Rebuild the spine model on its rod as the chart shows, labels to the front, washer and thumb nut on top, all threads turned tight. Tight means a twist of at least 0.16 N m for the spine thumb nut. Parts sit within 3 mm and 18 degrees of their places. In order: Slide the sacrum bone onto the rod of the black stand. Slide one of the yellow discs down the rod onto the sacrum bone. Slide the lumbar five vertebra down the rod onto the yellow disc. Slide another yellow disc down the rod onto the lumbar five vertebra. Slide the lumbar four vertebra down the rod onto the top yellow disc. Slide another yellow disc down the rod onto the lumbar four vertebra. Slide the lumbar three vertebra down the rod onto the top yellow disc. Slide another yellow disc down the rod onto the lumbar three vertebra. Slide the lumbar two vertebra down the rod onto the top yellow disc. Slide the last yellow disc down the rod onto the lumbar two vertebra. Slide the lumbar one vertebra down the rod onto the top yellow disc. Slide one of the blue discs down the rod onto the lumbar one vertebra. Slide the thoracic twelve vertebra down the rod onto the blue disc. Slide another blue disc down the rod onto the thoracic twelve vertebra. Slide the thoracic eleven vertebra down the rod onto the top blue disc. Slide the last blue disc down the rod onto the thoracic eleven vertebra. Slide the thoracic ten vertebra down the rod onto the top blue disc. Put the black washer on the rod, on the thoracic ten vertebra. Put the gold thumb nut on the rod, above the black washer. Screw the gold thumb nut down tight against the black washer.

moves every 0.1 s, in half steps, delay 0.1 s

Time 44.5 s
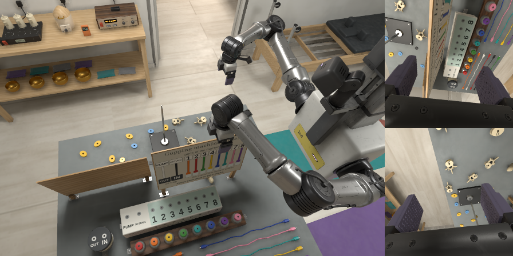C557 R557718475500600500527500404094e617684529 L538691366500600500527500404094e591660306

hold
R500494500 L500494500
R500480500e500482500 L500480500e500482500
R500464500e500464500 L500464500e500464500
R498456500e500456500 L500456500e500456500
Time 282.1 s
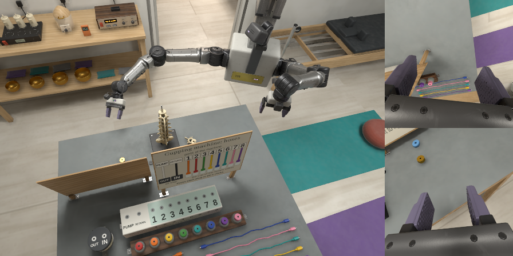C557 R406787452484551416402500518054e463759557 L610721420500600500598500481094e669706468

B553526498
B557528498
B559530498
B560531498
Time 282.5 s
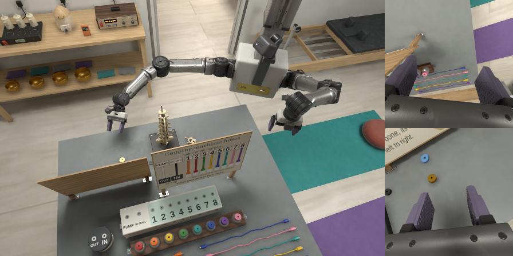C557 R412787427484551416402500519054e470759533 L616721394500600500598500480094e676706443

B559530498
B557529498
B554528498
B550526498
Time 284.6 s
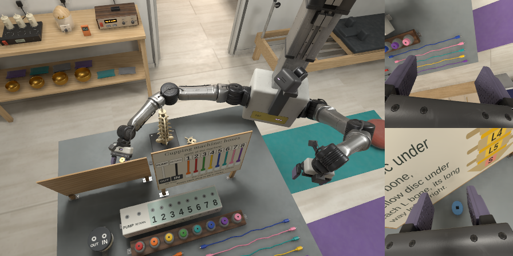C557 R426788378483551416402500520054e486760479 L629721342500600500598500479094e690706386

R500542514
R496552503500502500500
R495554493
R496542488
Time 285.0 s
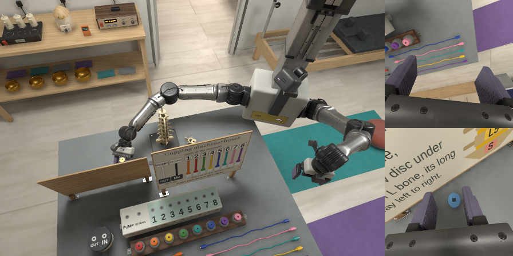C557 R425798380482551416402500521042e486763480 L629721342500600500598500479094e690706386

R499528490
R499514494
hold
hold
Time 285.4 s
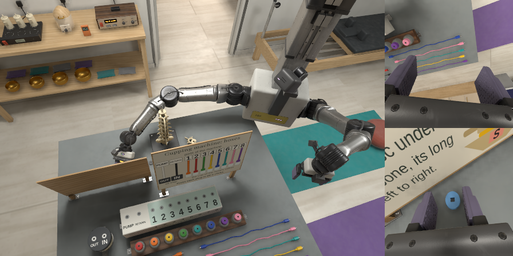C557 R425803378482551416402500521042e486764478 L629721342500600500598500479094e690706386

hold
hold
R497508492
R496518482
R495528476
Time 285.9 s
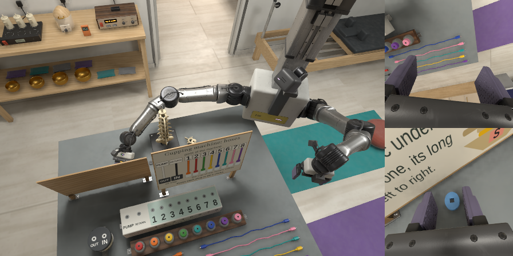C557 R424804378482551416402500521042e486765477 L629721342500600500598500479094e690706386

R495534478
R496532484
R497524490
R497512496
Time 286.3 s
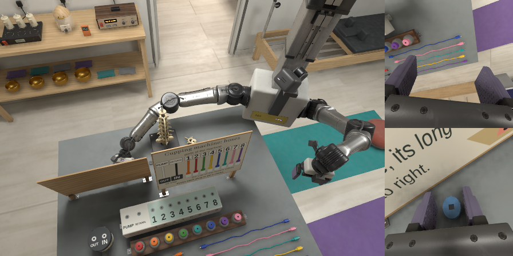C557 R423811373482551416402500521042e487768470 L629721342500600500598500479094e690706386

R500504498
hold
hold
R500500500500500500477
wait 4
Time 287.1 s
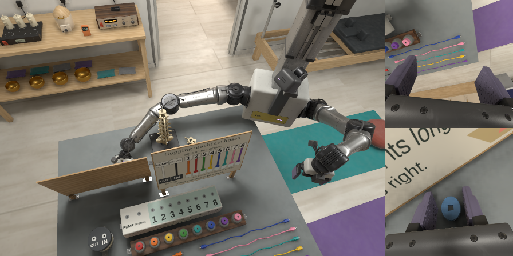C557 R423812373482551416402500521042e487769469 L629721342500600500598500479094e690706386

hold
hold
hold
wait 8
R500484502
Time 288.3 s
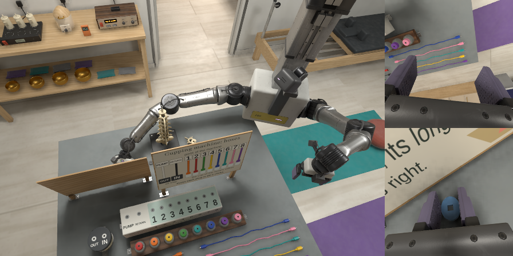C557 R423812373482551416402500521029e487769469 L629721342500600500598500479094e690706386

R505468505
R513450522
R526440541
R539438561502500498500
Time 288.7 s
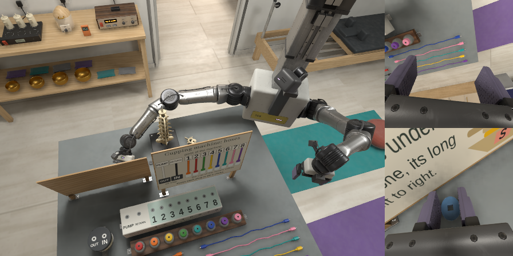C557 R425804376482551416402499521029e486766474 L629721341500600500598500479094e690706386

R548442572
R553446578
R555448579502498498500
R555448579504498497500
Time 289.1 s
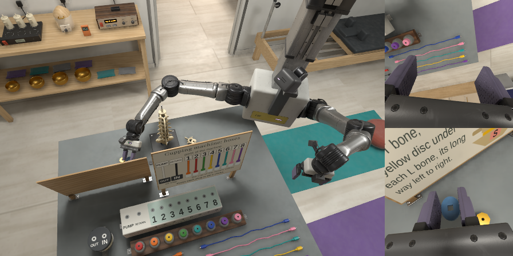C557 R436791392482552417402500522029e486763497 L629721342500600500598500479094e690706386

R553448580504498499500e524528588
R553448580504498499500e525530577
R553448580506500497500e528526573
R553448580506500497500e529522567
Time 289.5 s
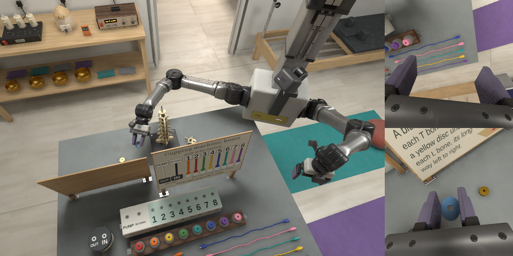C557 R448780409482554418402500521029e491769517 L629721342500600500598500479094e690706386

R553446580506498499500e531522562
R553448580506500499500e530518554
R553448580504502497500e531516552
R551448580504508497500e533516552
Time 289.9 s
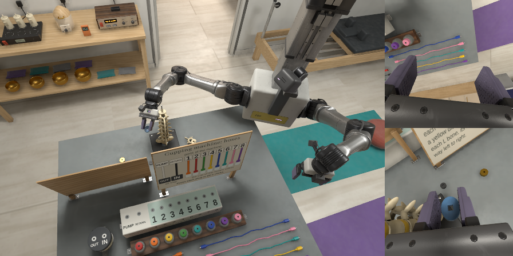C557 R459768427482557420402500522029e498774530 L629721342500600500598500479094e690706386

R551448580504516499500e533512548
R549448580502524500500e532508544
R549448578500530500500e532506540
R551446578498532500500
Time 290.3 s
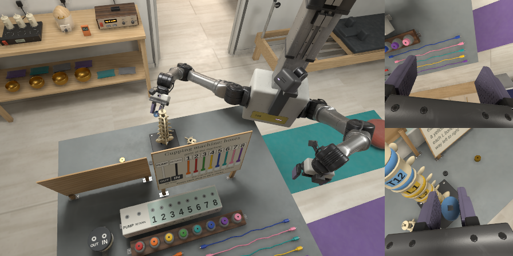C557 R470757444470558424407500536029e505777541 L629721342500600500598500479094e690706386

R553444576498532500500
R554440571498532500500
R556436567498534500500e508484511
R558430555498534502500
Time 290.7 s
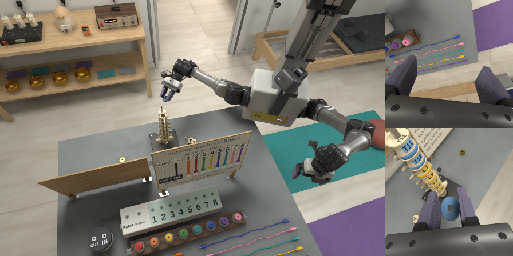C557 R482744460452556433419500558029e511776549 L629721342500600500598500479094e690706386

R559424534496534503500
R555426501498534502500
R546430469498530502500
R532450453498524502500
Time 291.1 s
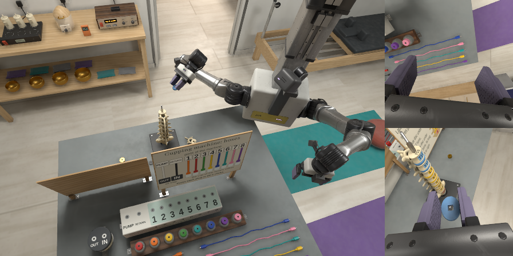C557 R494728465435554446437500577029e507765545 L629721342500600500598500479094e690706386

R518470453500518502500
R510478458500516502500e466454426
R507482461500514500500e485448452
R505484461500512500500e496446470
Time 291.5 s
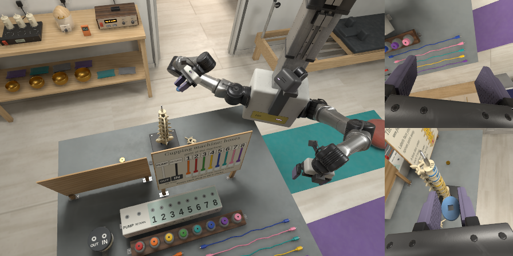C557 R498721456427552456448500586029e496752527 L629721342500600500598500479094e690706386

R505486461500512500500e504442483
R505484459498514500500e518426498
R502484453498516500500e533406508
R490482443500518500500e547386506
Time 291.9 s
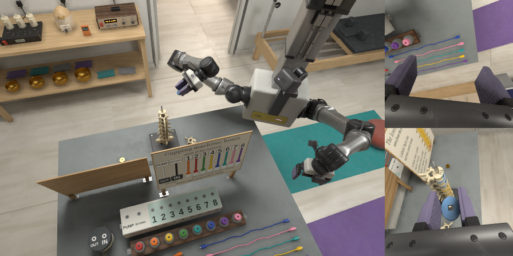C557 R499718447423552464458500591029e497738523 L629721342500600500598500479094e690706386

R475484435500518500500e554382495
R454490442500516500500e538416483
R441498456498512500500e513462476
R450504475498508502500
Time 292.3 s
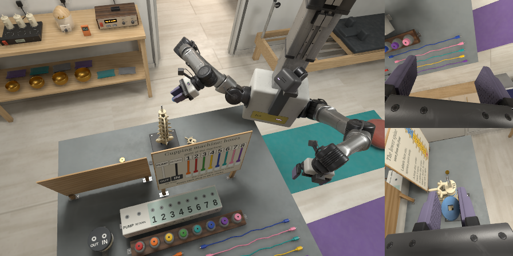C557 R492715434419552475471500596029e507715521 L629721342500600500598500479094e690706386

R466506488500504502500
R483504496500502500500
hold
R498500500
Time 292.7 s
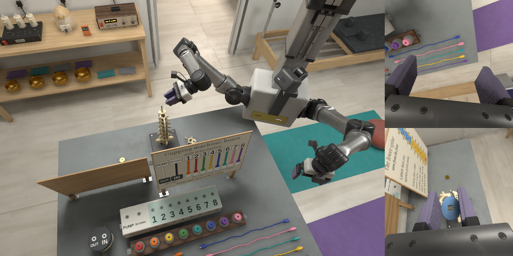C557 R486716431417552477474500596029e506714518 L629721342500600500598500479094e690706386

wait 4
R500500502
hold
hold
R498500500
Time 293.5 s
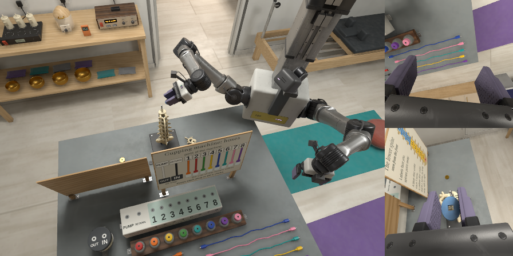C557 R486716432417552477474500596029e506715519 L629721342500600500598500479094e690706386

R490500497
R479502495
R466504490502498500500
R460506489
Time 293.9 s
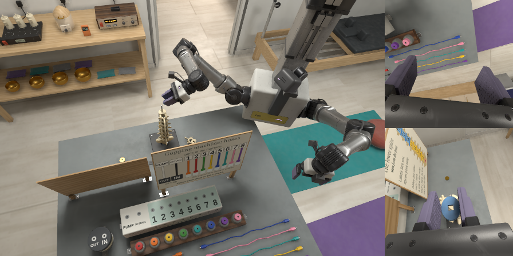C557 R483716431418552477473500596029e505715518 L629721342500600500598500479094e690706386

R471510492
R485514496
R496514499
R498514498
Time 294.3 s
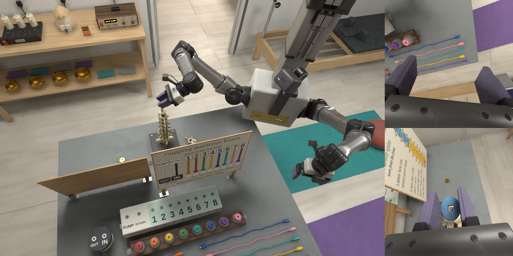C557 R477719429418552477473500596029e503718517 L629721342500600500598500479094e690706386

R500512500
R500510500
R500506500
R500504500
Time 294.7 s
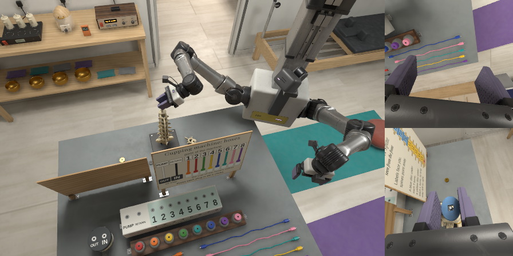C557 R477721429418552477473500596029e502719517 L629721342500600500598500479094e690706386

hold
hold
R500508500
R500518500
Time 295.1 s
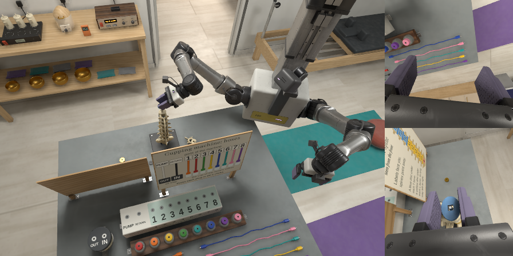C557 R477721429418552477473500596029e502720517 L629721342500600500598500479094e690706386

R500526500
R500530500
R500528500
R500524500
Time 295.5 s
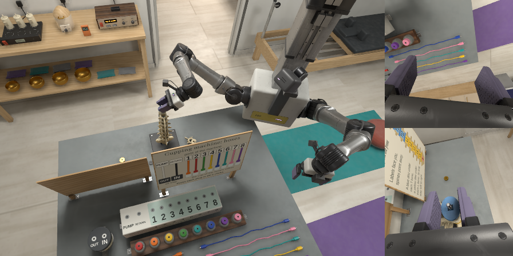C557 R477727429418552477473500596029e501723518 L629721342500600500598500479094e690706386

R500520500
R500516500
hold
hold
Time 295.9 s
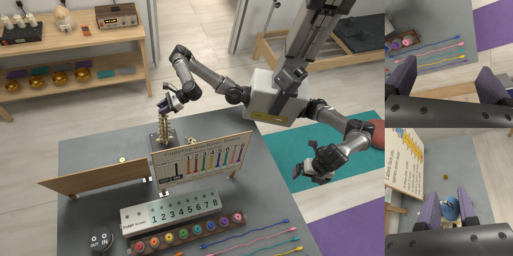C557 R477731429418552477473500596029e500725518 L629721342500600500598500479094e690706386

hold
R500500500500500500525
hold
hold
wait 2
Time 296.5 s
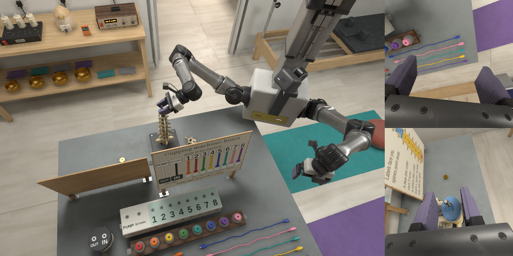C557 R477731429418552477473500596042e500725518 L629721342500600500598500479094e690706386

hold
hold
hold
R506498503
R521494505
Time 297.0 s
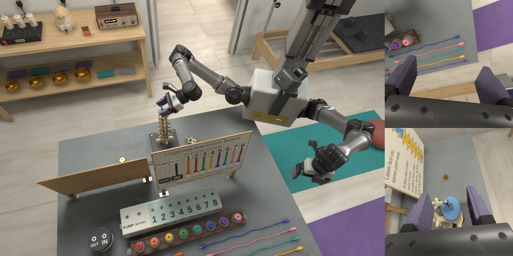C557 R477731429418552477473500596054e500725518 L629721342500600500598500479094e690706386

R540494509
R558500512e513478504
R570516513499506496500e529450504
R572534508501514492500e535434491
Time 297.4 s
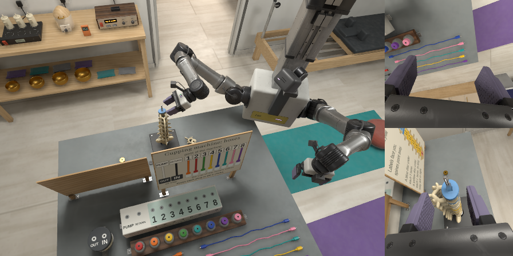C557 R487731431418552477473500596054e501722519 L629721342500600500598500479094e690706386

R569554505504522485500e540422470
R569572501504530481500e531428447
R566586499503534477500e514448427
R562594498501536478500
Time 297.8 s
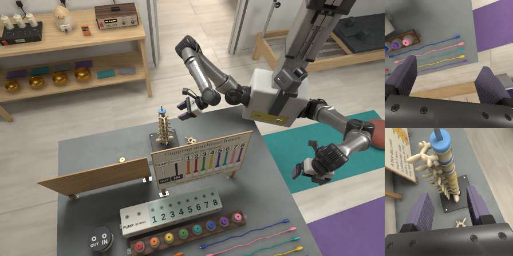C557 R503744432421561493492500600054e509707513 L629721342500600500598500479094e690706386

R556596496499536478500
R552600495499536476500
R548602494497536476500
R542604496495536476500
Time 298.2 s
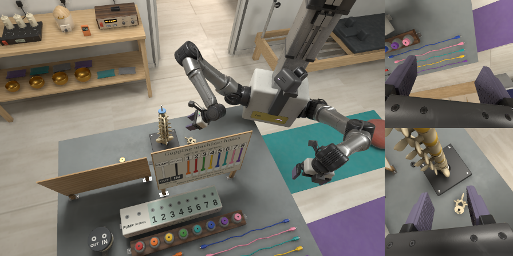C557 R515765431433573513518500598054e509702494 L629721342500600500598500479094e690706386

R534606499493536479500
R526604500493534479500
R518596502493528481500
R513582504492522487500
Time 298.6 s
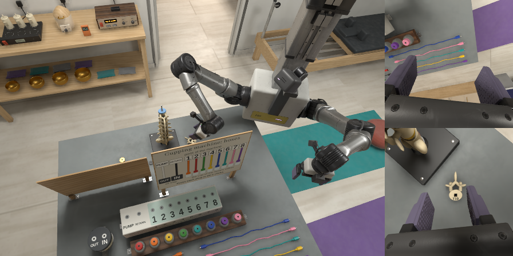C557 R521788431450583524543500590054e505706478 L629721342500600500598500479094e690706386

R507562505495516491500
R503544504497508494500
R500526502
R500510500
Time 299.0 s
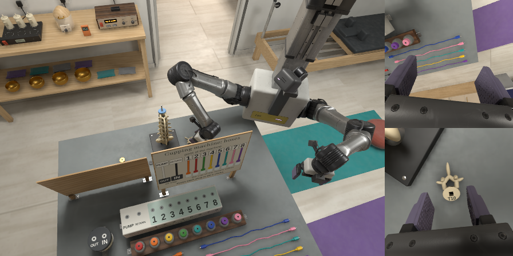C557 R523800432457586526552500585054e500714473 L629721342500600500598500479094e690706386

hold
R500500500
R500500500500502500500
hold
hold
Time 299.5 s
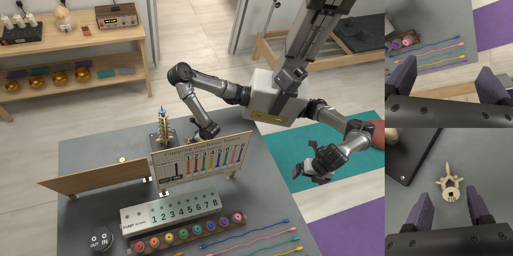C557 R523801432457586526552500585054e500714472 L629721342500600500598500479094e690706386

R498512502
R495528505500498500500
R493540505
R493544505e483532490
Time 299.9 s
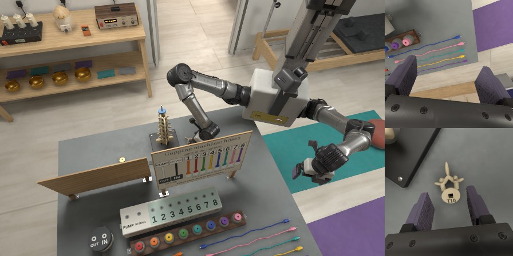C557 R522804432457586526552500585054e499716471 L629721342500600500598500479094e690706386

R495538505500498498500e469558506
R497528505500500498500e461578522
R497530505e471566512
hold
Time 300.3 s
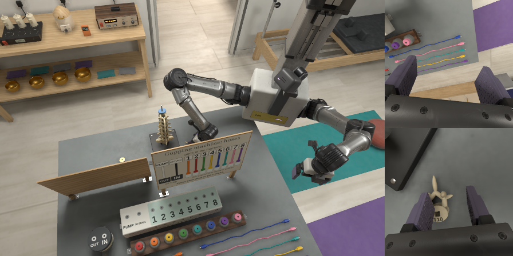C557 R521809433457587524551502586053e494726472 L628721342500600500598500479094e690706386

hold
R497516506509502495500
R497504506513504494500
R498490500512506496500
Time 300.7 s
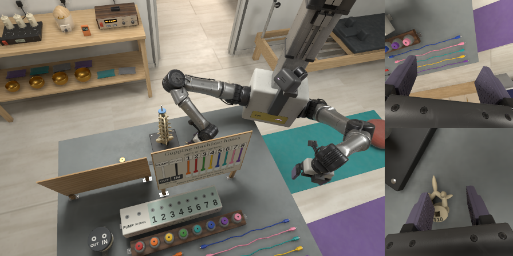C557 R521809433457587524552502586054e492729474 L628721342500600500598500479094e690706386

R501478494
R507474475504502499500
R513482460
R513488462
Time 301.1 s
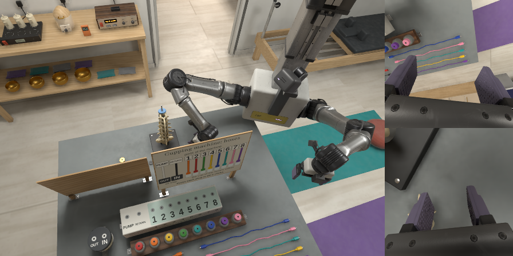C557 R522805431459586529554497584054e494726472 L629721342500600500598500479094e690706386

R508492473
R504496487
hold
hold
